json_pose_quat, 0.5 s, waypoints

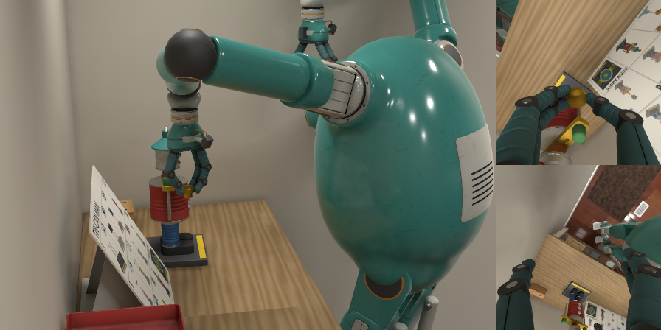R 308 -182 380, 0 -1 -100, -99 17 0, 126, tips 0 -75 146, 12 74 147, -12 74 147. L 321 322 206, 1 -1 -100, 22 98 0, 20, tips 0 18 145, 12 -19 147, -12 -19 146. Base. Camera -818 1646 745, 57 -78 -27, -81 -59 -2
{"right": {"position": [0.308, -0.182, 0.380], "rotation": [0.003, 0.643, -0.766, 0.003], "gripper": 0.126, "thumb": [0.000, -0.075, 0.146], "index": [0.012, 0.074, 0.147], "middle": [-0.012, 0.074, 0.147]}, "left": {"position": [0.321, 0.322, 0.206], "rotation": [0.006, 0.111, 0.994, -0.003], "gripper": 0.020, "thumb": [0.000, 0.018, 0.145], "index": [0.012, -0.019, 0.147], "middle": [-0.012, -0.019, 0.146]}, "base": [0.000, 0.000, 0.000]}

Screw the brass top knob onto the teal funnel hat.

{"left": {"position": [0.372, 0.299, 0.328], "rotation": [0.006, -0.032, 0.999, -0.003], "gripper": 0.005, "thumb": [0.000, 0.000, 0.137], "index": [0.012, -0.002, 0.141], "middle": [-0.012, -0.005, 0.141]}}
